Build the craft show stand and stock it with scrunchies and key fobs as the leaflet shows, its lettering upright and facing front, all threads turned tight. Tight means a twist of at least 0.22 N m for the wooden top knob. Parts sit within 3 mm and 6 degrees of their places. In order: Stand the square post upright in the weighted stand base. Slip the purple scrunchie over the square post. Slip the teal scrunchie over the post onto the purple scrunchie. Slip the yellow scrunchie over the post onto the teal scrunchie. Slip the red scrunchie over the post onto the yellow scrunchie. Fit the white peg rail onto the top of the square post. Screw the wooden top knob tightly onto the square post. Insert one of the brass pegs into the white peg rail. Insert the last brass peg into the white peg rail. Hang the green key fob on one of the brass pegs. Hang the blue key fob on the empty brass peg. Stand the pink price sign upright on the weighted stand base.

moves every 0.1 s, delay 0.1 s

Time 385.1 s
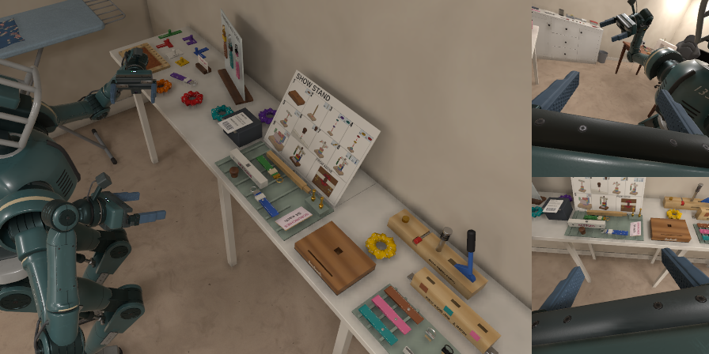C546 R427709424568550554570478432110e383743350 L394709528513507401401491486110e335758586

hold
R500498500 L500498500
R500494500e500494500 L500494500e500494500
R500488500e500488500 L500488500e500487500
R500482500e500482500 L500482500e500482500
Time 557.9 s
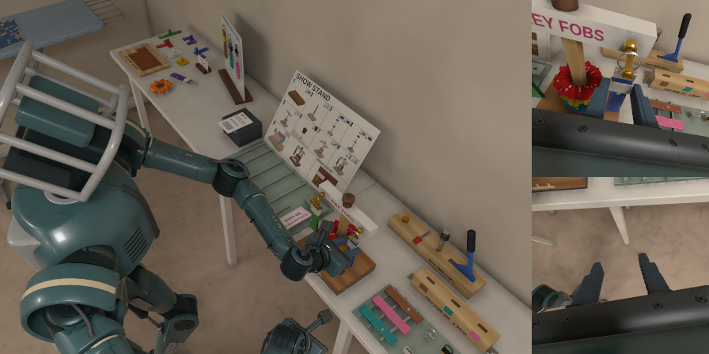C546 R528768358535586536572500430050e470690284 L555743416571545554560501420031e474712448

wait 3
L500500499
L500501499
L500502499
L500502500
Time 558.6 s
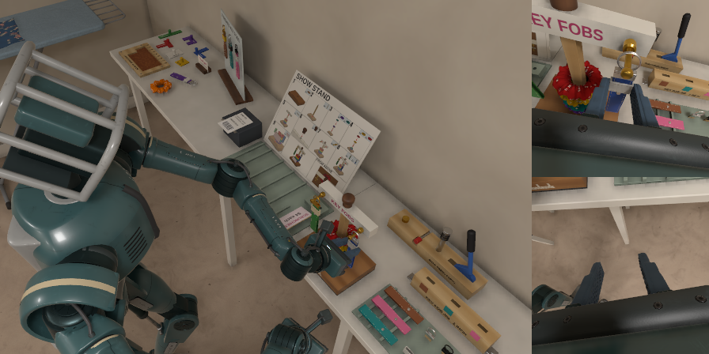C546 R528768358535586536572500430050e470690284 L555744416571546554560501420031e474712448

L500502500
L500501500500500500512
hold
hold
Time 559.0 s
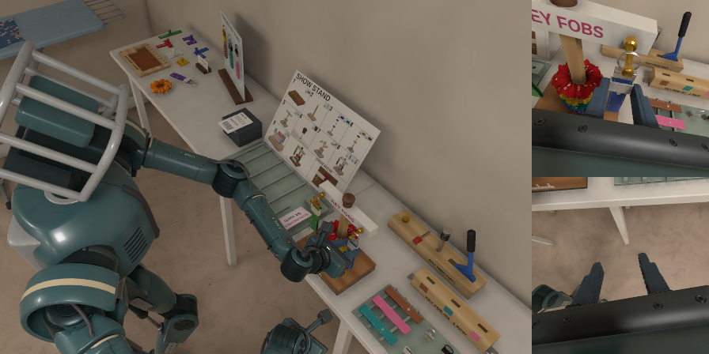C546 R528768358535586536572500430050e470690284 L555744416571545554560501420038e474712448

hold
hold
hold
R488500499501499501500 L490501494
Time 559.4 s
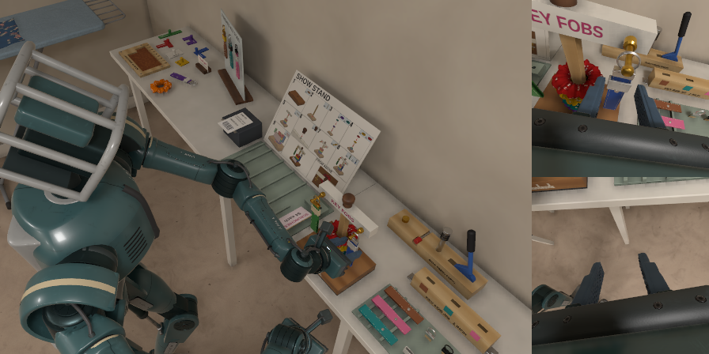C546 R528768358535586536572500430050e470690284 L555744416571546554560501420043e474712448

R476500497501499502500 L479502489501501501500
R466500495 L472505496504508506500
R462500495 L470510510506516512500
R468500496500501499500 L469515521507521516500
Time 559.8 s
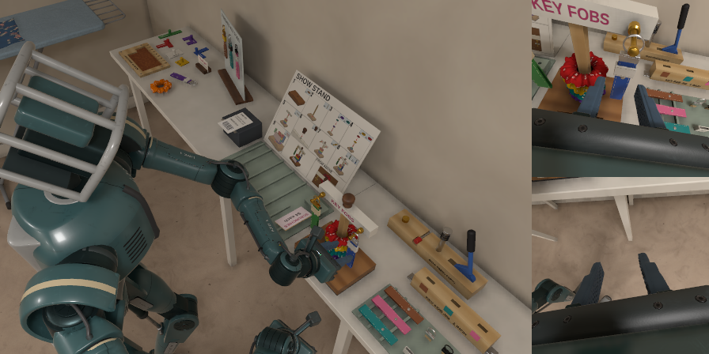C546 R514768357533587537572502431050e464690278 L544746415573550547549510413043e473715457

R478499497499501498500 L469517525507523517500
R488500498 L468517527507524518500
L467518528506524519500
L466518529503524519500
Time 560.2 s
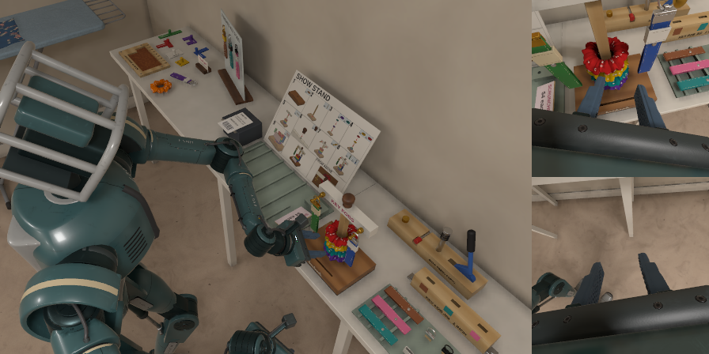C546 R508768356535586536572500430050e460691275 L529754426571565527511528405043e466714482

L464519530501525519500
L462519531498525518500
L460520532494525518500
L460519531490523515500
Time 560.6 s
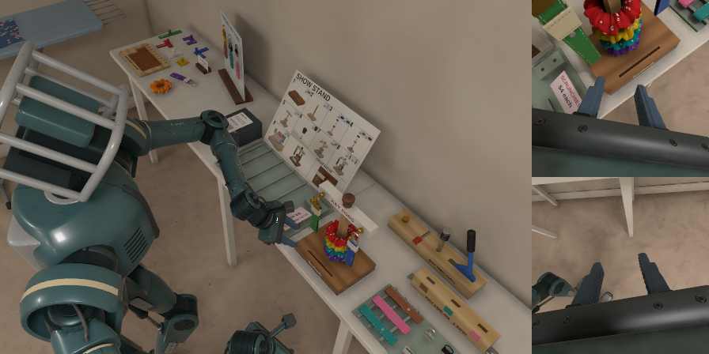C546 R508768356535586536572500430050e460691275 L515761438559581504473525407043e450708507

L460517530487520512500
L468513523488515508500
L478509517490510505500
L489505509
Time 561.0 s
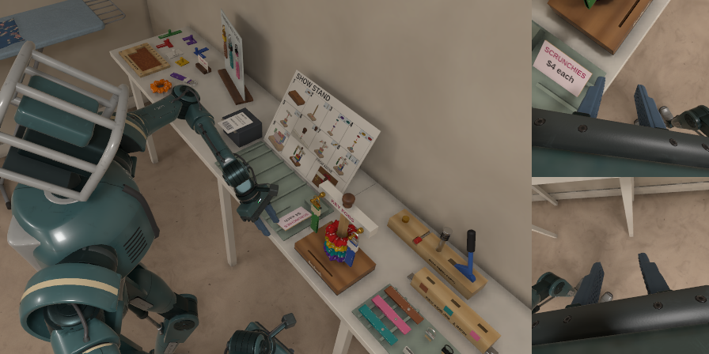C546 R508768356535586536572500430050e460691275 L500767450543587476446503416043e430700521

L497501503499501501500
L500500500
L501500500500500500500
hold
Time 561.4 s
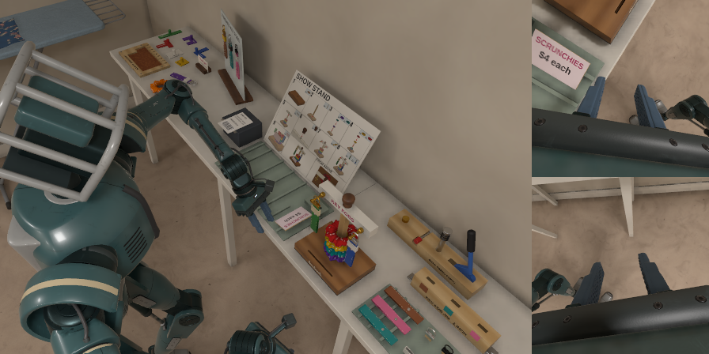C546 R508768356535586536572500430050e460691275 L498768451541587472444500417043e429700522

B501500501
B502505511
B505512527
B507520544
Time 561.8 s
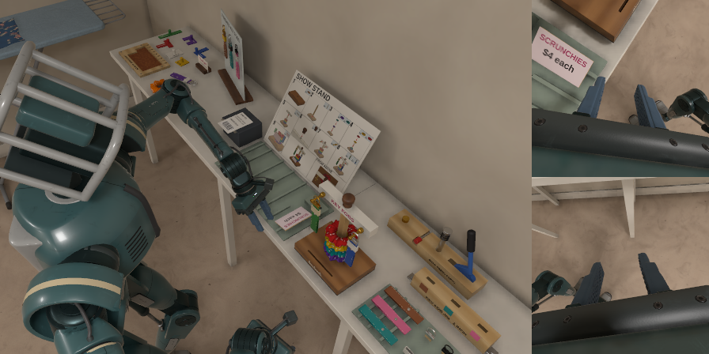C546 R510768363534586538574500433050e466691280 L497768457542587474447500415043e425700525

B509526555
B510527559
B509525556
B507520545
